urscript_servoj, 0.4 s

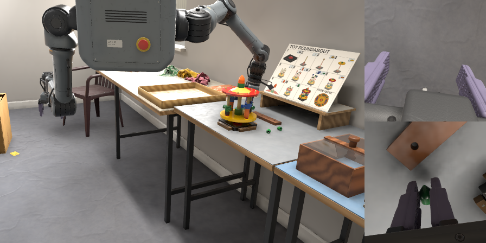R joints 106 23 133 87 50 21 79, 377 -572 842, -1 16 -99, -99 13 3, 18. L joints 7 4 23 93 4 -87 -28, 478 454 754, 21 11 -97, 1 -99 -11, 94. Torso joints 409. Base. Camera -1202 -105 1300, 94 -8 -32, -7 -100 4
servoj([1.8543, 0.4043, 2.3204, 1.5161, 0.8744, 0.3647, 1.3754]) # right
rq_move(207) # right
servoj([0.1145, 0.0649, 0.4094, 1.6274, 0.0756, -1.5165, -0.4886]) # left
rq_move(0) # left
set_torso([0.409])
set_base([0.000, 0.000, 0.0000])

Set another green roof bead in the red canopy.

servoj([1.9492, 0.2757, 2.2619, 1.5677, 0.8236, 0.6116, 1.6124]) # right
rq_move(254) # right
